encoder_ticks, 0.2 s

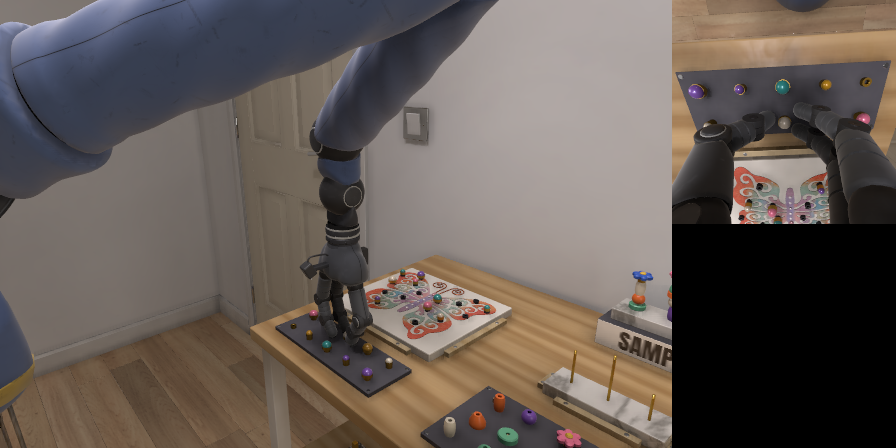R joints -46 121 25 127 -58 3 88, 556 -439 36, -1 1 -100, 53 85 0, 22, tips 0 -23 176, 15 21 178, -15 22 178. Torso joints 629. Camera -160 -796 512, 84 43 -32, 45 -89 -4
1527,3427,2333,3494,1392,2084,3053,22,0,-23,176,15,21,178,-15,22,178,629

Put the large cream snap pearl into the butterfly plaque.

1522,3427,2332,3493,1398,2079,3052,22,0,-23,176,15,21,178,-15,22,179,630
